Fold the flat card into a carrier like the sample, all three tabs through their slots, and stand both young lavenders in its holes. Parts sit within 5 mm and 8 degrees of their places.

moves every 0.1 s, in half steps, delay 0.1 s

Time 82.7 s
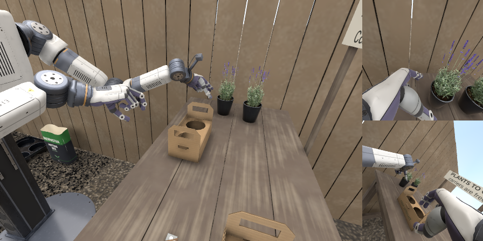C529 R466566377549584524575446537046t515517624i524578625m506577625r490540566l478539560e397547277 L541577460570570487482500402096t515512623i523397625m506394625r490460566l479461559e425574450

L489474522500516500500
L495486513500508500500
L498494506500504500500
hold
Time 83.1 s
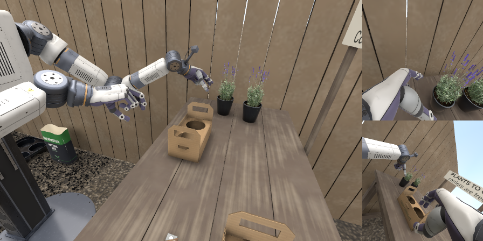C529 R466566377549584524575446537046t515517624i524578625m506577625r490540566l478539560e397547277 L539571465568570479470500405096t515512623i523397625m506394625r490460566l479461559e424574457

hold
hold
L527520491
L553538485
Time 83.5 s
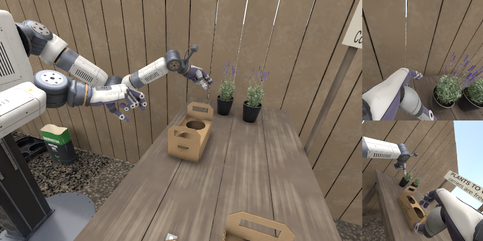C529 R465566377549584524575446537046t515517624i524578625m506577625r490540566l478539560e397547277 L540572464568570478469500405096t515512623i523397625m506394625r490460566l479461559e424573456

L565546476
L565546478
L557542482
L547534484
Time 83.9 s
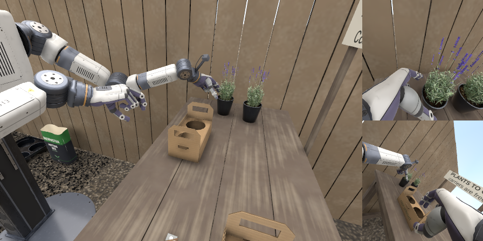C529 R466566377549584524575446537046t515517624i524578625m506577625r490540566l478539560e397547277 L552581461567570478469500405096t515512623i523397625m506394625r490460566l479461559e430568451

L537526489
L528518490
L513510494
hold
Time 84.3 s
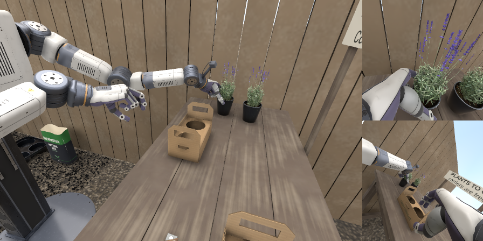C529 R466566377549584524575446537046t515517624i524578625m506577625r490540566l478539560e397547277 L559586458568570478469500405096t515512623i523397625m506394625r490460566l479461559e435560447

L499500502
hold
hold
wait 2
Le500502489
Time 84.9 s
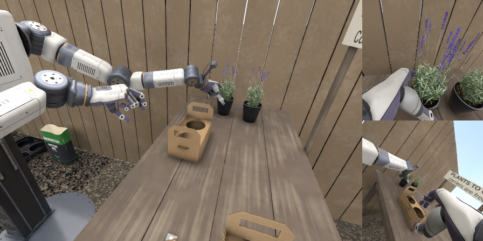C529 R466566377549584524575446537046t515517624i524578625m506577625r490540566l478539560e397547277 L559586458568570478469500405096t515512623i523397625m506394625r490460566l479461559e436560446

Le500504478
Le500502474
hold
hold
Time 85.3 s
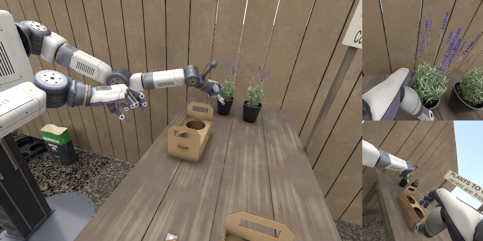C529 R466566377549584524575446537046t515517624i524578625m506577625r490540566l478539560e397547277 L559586458568570478469500405096t515512623i523397625m506394625r490460566l479461559e436560443

hold
Lt500498501i500501500m500502500
Lt500495501i500504500m500505500
hold
Lt500493501i501499499m500505500
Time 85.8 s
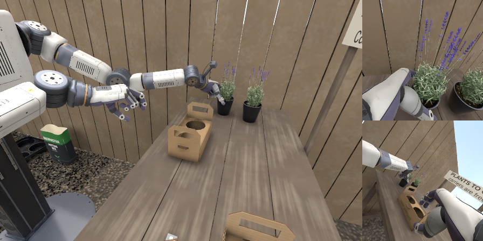C529 R466566377549584524575446537046t515517624i524578625m506577625r490540566l478539560e397547277 L559586458568570478469500405096t515510624i523401626m506396625r490460566l479461559e436560443

Lt500494500i501493498m500505500
Lt500494500m500505500
Lt500495500m500505500
Lt499500500m500505500
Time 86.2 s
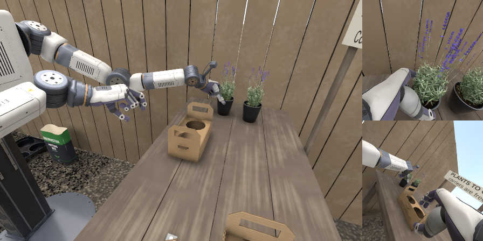C529 R466566377549584524575446537046t515517624i524578625m506577625r490540566l478539560e397547277 L559586458568570478469500405087t515503624i524399626m506402625r490460566l479461559e436560443

Lt500501500m500505500
Lm500505500
Lm501500500
Lt500493501i500501500m500502500r500500499
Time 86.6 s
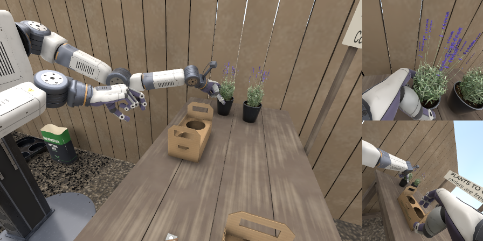C529 R466566377549584524575446537046t515517624i524578625m506577625r490540566l478539560e397547277 L559586458568570478469500405085t515502624i524398625m506408625r490460566l479461559e436560443

Lt500487501i500504501m500504500r500500497l500499498
Lt501482501i499506502m500508500l501500497
Lr500500497l501499497
Lm500510499r500500497l501499497
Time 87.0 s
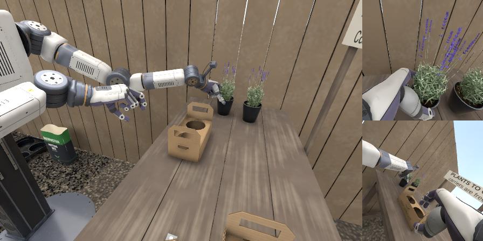C529 R466566377549584524575446537046t515517624i524578625m506577625r490540566l478539560e397547277 L559586458568570478469500405079t515498625i524402627m506408626r490460564l479461558e436560443

Lt500486500i500503501r500500497
L500496500r500500497l500500498
L500490500r500500497l500500498
L497472501
L493450502r500499498l500499498
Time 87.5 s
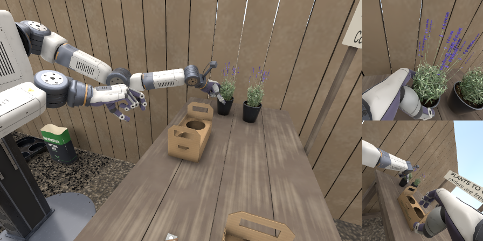C529 R466566377549584524575446537046t515517624i524578625m506577625r490540566l478539560e397547277 L559585458568570478469500405078t515498625i524403627m506408625r491460559l479460554e436560443

L479446505
L461460510
L447476515r499499499l500499499
L443482518
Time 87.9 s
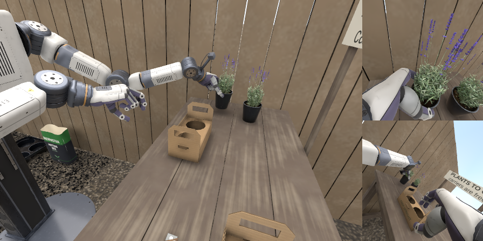C529 R466566377549584524575446537046t515517624i524578625m506577625r490540566l478539560e397547277 L555576459568570478469500405078t514498625i524403627m506408625r491459558l479459552e434563443

L458488513
Lr500499499
L497498501
L500500500
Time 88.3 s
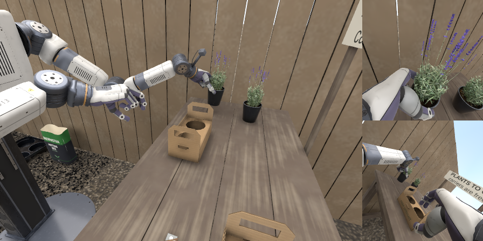C529 R466566377549584524575446537046t515517624i524578625m506577625r490540566l478539560e397547277 L547574462568570478469500405078t514498625i524403627m505408625r490458557l478458551e429571445

hold
R498496499 L498496499
R498486499e500488500 L498484499e500488494
R500470500e500472500 L500468500e500472494
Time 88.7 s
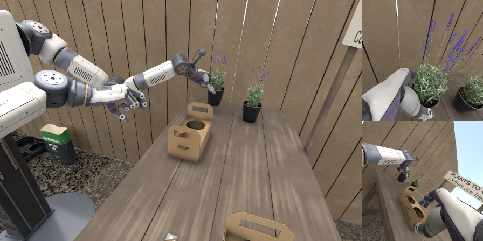C529 R466566377549584524575446537046t515517624i524578625m506577625r490540566l478539560e397546277 L547574462568570478469500405078t514498625i524403627m505408625r490458556l478458551e429571445

R500456500e502458501 L500454500e501458496
R498450499e502454501 L498448499e500456500
R497454501e500456500 L498452499e500458500
R500466500e498462499 L500464500e497460501
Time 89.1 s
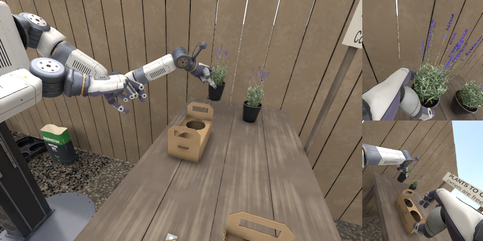C529 R466557377549584524575446537046t515517624i524578625m506577625r490540566l478539560e397539277 L547566462568570478469500405078t514498625i524403627m505408625r490458556l478458551e429563444

R500482500e497478501 L500482500e496474500
hold
hold
hold
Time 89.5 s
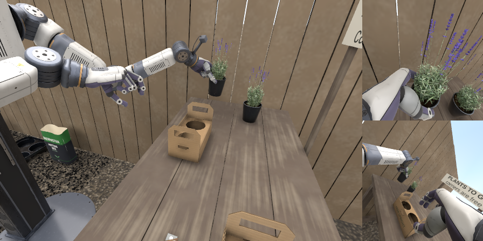C529 R466553377549584524575446537046t515517624i524578625m506577625r490540566l478539560e397534277 L547561462568570478469500405078t514498625i524403627m505408625r490458556l478458551e428558444

hold
hold
Li499502500m501509499r500499499 B500500497
B499501488
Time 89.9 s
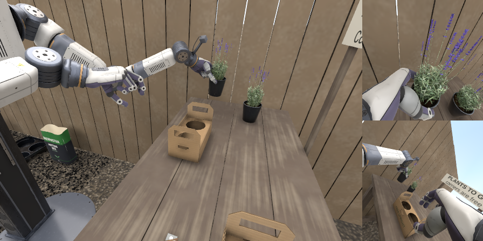C529 R466553377549584524575446537046t515517624i524578625m506577625r490540566l478539560e397534277 L547561462568570478469500405078t514498625i524403627m505408625r490458556l478458551e429558444

B497501472
B494500456
B493500444
B492500436
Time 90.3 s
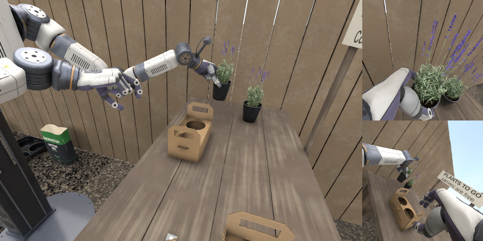C529 R464553367550584520578446531046t515517624i524578625m506577625r490540566l478539560e387534273 L551562446566570473462500408078t514499625i523403627m506408625r490457556l478458551e432558437

Lt502484500i499501500m501509500 B492500431
B491500431
B492499436
B493499445
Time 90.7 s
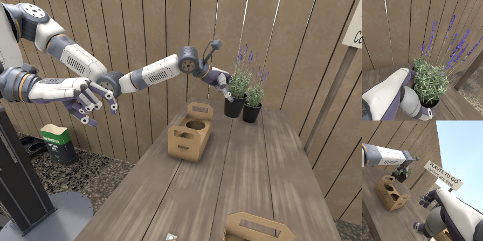C529 R451553339554584508583446513046t515517624i524578625m506577625r490540566l478539560e353534264 L555561396558570459442500418078t514499624i523403627m506408626r490457556l478458551e436558412

B495499458
B497499473
hold
hold
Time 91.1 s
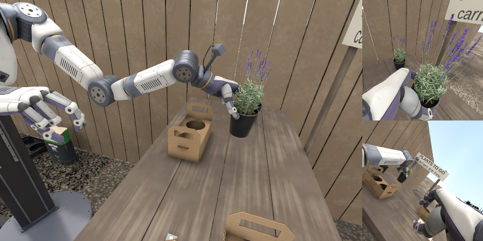C529 R443553326554584502584445503046t515517624i524578625m506577625r490540566l478539560e340534263 L552561371553570453434500425078t515499624i523404627m506409626r490457556l478458551e436558403

hold
hold
hold
L463492518500486500500
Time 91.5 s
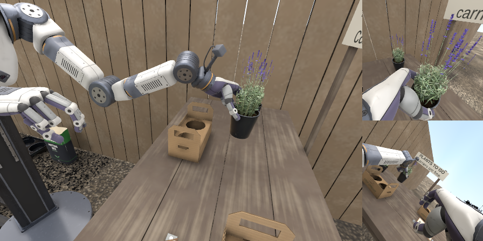C529 R443553326554584502584446503046t515517624i524578625m506577625r490540566l478539560e340534263 L552561372553570453433500425078t515499624i523403627m506409626r490457556l478458551e436558403

L429488538500472500500e463546513
L412486547500466500500e461550523
L413482545500464500500e464540520
L413484545500464500500e473532526
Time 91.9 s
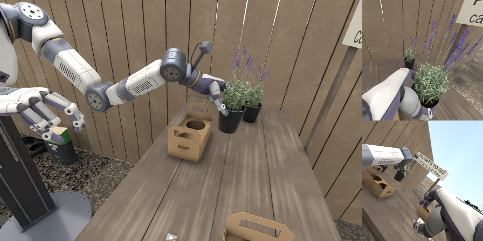C529 R443553326554584502584446503046t515517624i524578625m506577625r490540566l478539560e340534263 L541559378560570461446500416078t515499624i523403627m506409626r490457556l478458551e431565405

L414486543500464500500e473530524
L415488546500464500500e470528512
L415490546499464502500e468524500
L420498544499464502500
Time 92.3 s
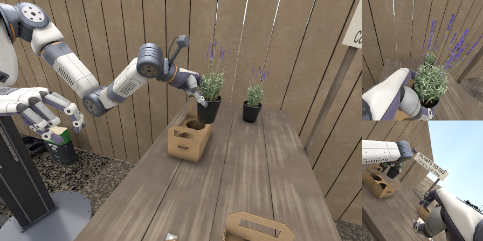C529 R443553326554584502584446503046t515517624i524578625m506577625r490540566l478539560e340534263 L524557388568570478469500405078t515499624i523403627m506409626r490457556l478458551e424572409

L427504544500462500500
L431510544500460500500
L435514543500460500500
L438516542501462503500
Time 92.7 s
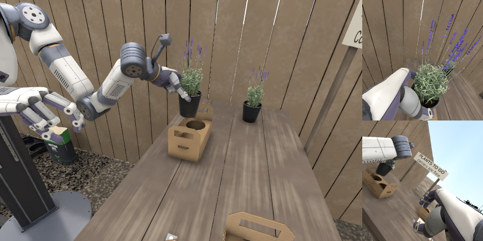C529 R443553326554584502584446503046t515517624i524578625m506577625r490540566l478539560e340534263 L508557398572570496495500400078t515499624i523403627m506409626r490457556l478458551e418576408

L443516542501462503500
L457518537500462500500
L478518528500464500500
L524512505500474500500
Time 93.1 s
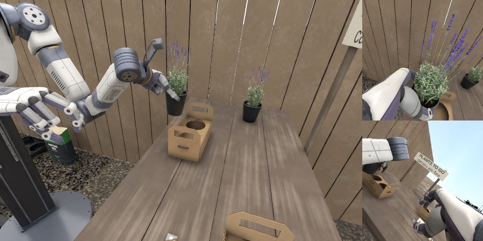C529 R443553326554584502584446503046t515517624i524578625m506577625r490540566l478539560e340534263 L497561407570570515521500402078t515499624i523403627m506409626r490457556l478458551e413579407

L565508483502484501500
L583508470
L577510468503498499500
L560516474503500497500
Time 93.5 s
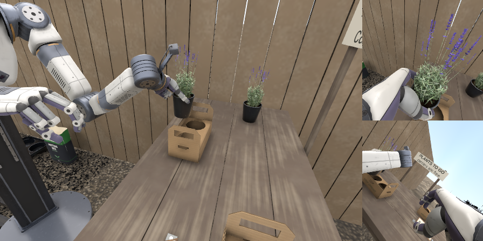C529 R443553326554584502584446503046t515517624i524578625m506577625r490540566l478539560e340534263 L507563406567570525534501406078t515499624i523403627m506409626r490457556l478458551e420572401

L542520480503502497500
L524518488503502499500
L513510494
L505502498
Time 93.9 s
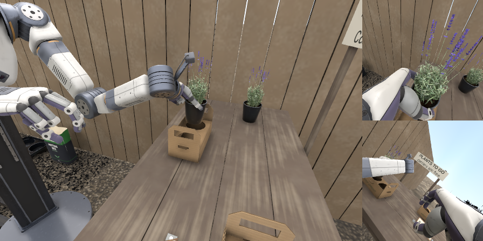C529 R443553326554584502584446503046t515517624i524578625m506577625r490540566l478539560e340534263 L517568401568569527534503406078t515499624i523403627m506409626r490457556l478458551e425567398

hold
L498498499
hold
Li499500500
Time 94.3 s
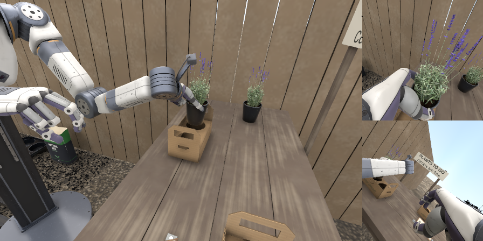C529 R443553326554584502584446503046t515517624i524578625m506577625r490540566l478539560e340534263 L517568401568569526534502406078t515499624i523403627m506409626r490457556l478458551e425567398

hold
hold
hold
hold
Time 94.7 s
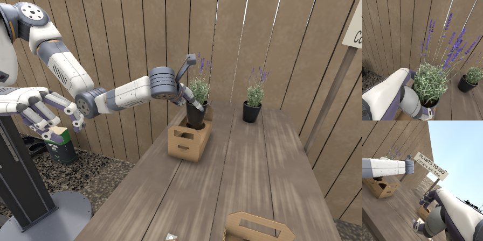C529 R443553326554584502584446503046t515517624i524578625m506577625r490540566l478539560e340534263 L517568401568569526534502406078t515498624i523403627m506408626r490457556l478458551e425567398

hold
L497496501
hold
hold
hold
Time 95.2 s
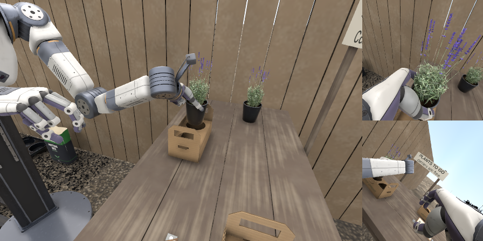C529 R443553326554584502584446503046t515517624i524578625m506577625r490540566l478539560e340534263 L517568401568569526534502406078t515498624i523403627m506408626r490457556l478458551e425567398

L500510500
L500522500
L498532499
L498534499
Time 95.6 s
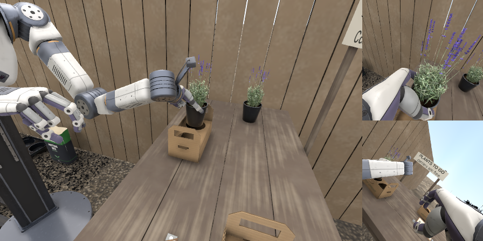C529 R443553326554584502584446503046t515517624i524578625m506577625r490540566l478539560e340534263 L517571401568568526534502406078t515498624i523403627m506408626r490457556l478458551e424568398

L500538500
L500540500497500501500
L499538502
L501532503497500501500t500485500m502509499
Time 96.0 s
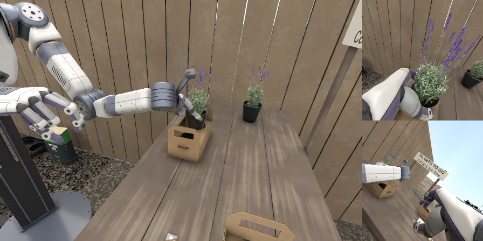C529 R443553326554584502584446503046t515517624i524578625m506577625r490540566l478539560e340534263 L517579401568569526534502406078t515498624i523403627m506408626r490457556l478458551e422570398

L501526503497500501500
L499520502497500501500
L497510501
hold
